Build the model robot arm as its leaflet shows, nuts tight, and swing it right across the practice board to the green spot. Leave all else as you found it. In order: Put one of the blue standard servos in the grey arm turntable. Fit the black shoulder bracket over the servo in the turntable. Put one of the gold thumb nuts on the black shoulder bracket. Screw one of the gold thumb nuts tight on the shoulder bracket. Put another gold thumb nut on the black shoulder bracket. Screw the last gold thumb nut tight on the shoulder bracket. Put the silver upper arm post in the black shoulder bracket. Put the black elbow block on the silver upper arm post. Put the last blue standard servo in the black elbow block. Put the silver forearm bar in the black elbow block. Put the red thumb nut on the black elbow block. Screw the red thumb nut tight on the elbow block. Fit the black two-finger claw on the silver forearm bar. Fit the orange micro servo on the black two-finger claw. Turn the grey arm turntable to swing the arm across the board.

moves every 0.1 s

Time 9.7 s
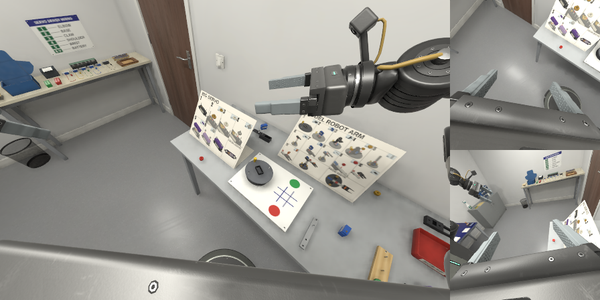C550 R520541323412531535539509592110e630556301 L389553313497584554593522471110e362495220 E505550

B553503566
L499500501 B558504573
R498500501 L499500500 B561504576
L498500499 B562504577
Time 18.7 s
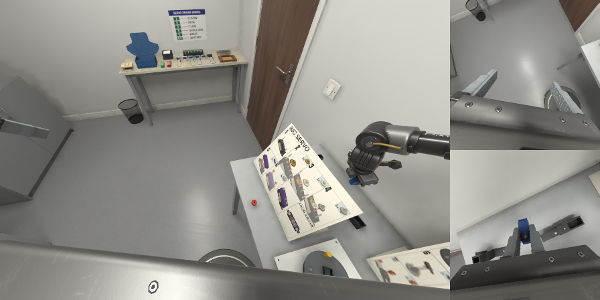C550 R645645333551586509507506400019e640550289 L389553313497584554593522471110e363495219 E505550

R474465521500482499500e492471508
R474463521500482499500e491470508
R474461520499482499500e492471505
R473459519498482500500e491466503
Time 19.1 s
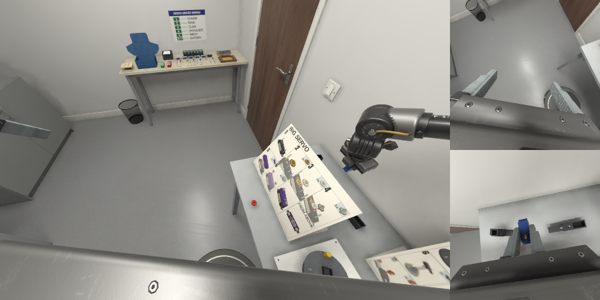C550 R634630342548585522534506406019e637539292 L389553313497584554593522471110e363495219 E505550

R472458516498483501500e490466502
R471456514497484501500e490466500
R471455512497485501500e487461499
R471455509497487501500e486462498
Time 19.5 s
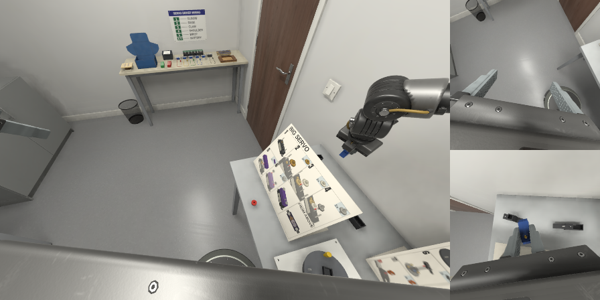C550 R622612348541586529555503417019e632523292 L389553313497584554593522471110e363495219 E505550

R471456507497489501500e485465498
R476465506497493501500e483468499
R482473505498496501500e483473500
R490485503
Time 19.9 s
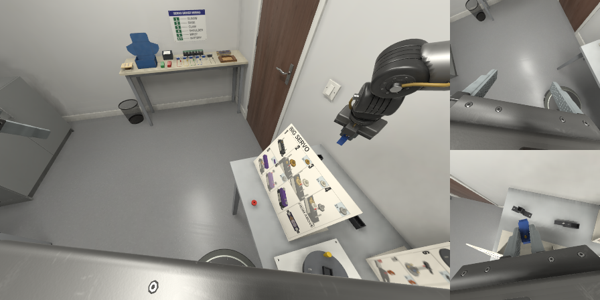C550 R612597350536588531564501423019e626510292 L389553313497584554593522471110e363495219 E505550

hold
hold
hold
hold
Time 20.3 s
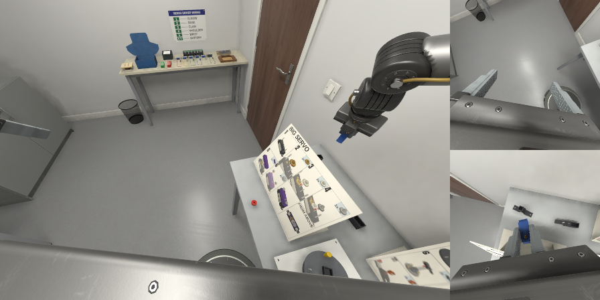C550 R610595351536588531565500424019e625509292 L389553313497584554593522471110e363495219 E505550

hold
B500500498
B500500493
B500500484
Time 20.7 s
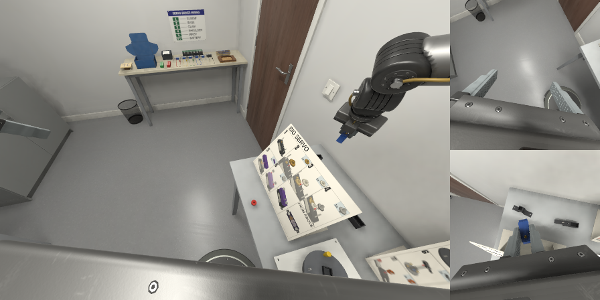C550 R610595351536588531565500424019e625509292 L389553313497584554593522471110e363495219 E505550

B500500475
B500500466
R502500499 L502499501 B500500459
B500500452
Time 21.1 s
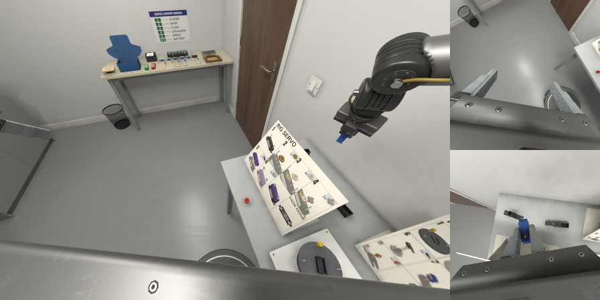C550 R611595350536588531565500424019e625509292 L389553313497584554593522471110e363495219 E505550

B500500446
B500500439
R501500499 L501500500 B501500433
B501500427
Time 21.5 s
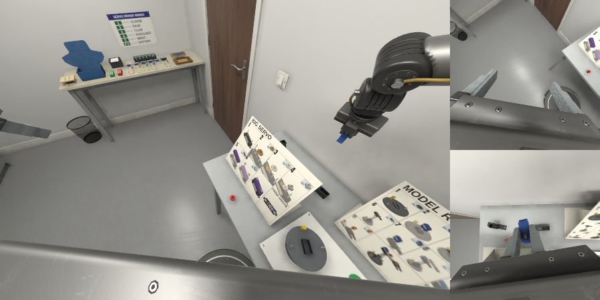C550 R611595350536588531565500424019e626509292 L389553313497584554593522471110e363494220 E505550

B501500424
B501500420
B501500417
R500499499 B500500416
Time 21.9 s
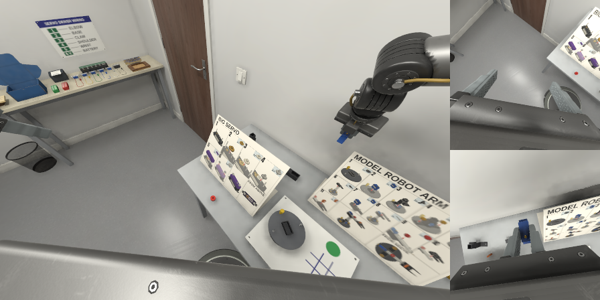C550 R611595350536588531565500424019e628509287 L390553313497584554593522471110e363494224 E505550

B500500415
B501500416
B501500415
B501500418
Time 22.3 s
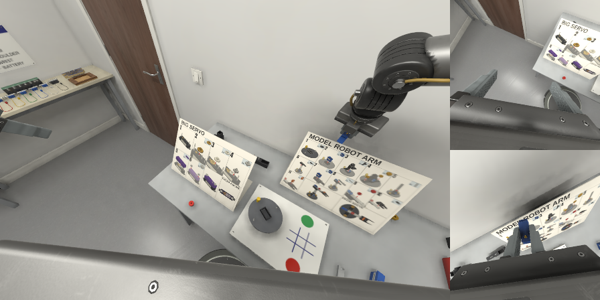C550 R611595350536588531565501424019e628509288 L389553313497584554593522471110e363494224 E505550

B501501419
B501501425
B501501427
B501501432
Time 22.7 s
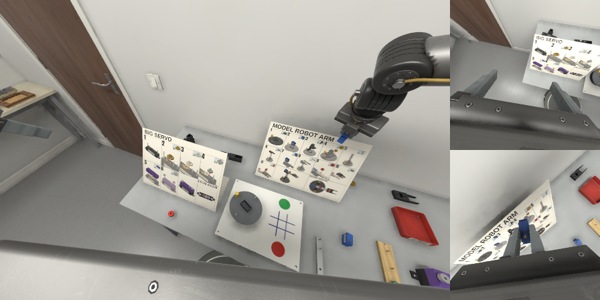C550 R611595350536588531565501424019e625509291 L389553313497584554593522471110e363494220 E505550

B501501438
B501501445
B501501451
R499500500 L499500499 B500501459
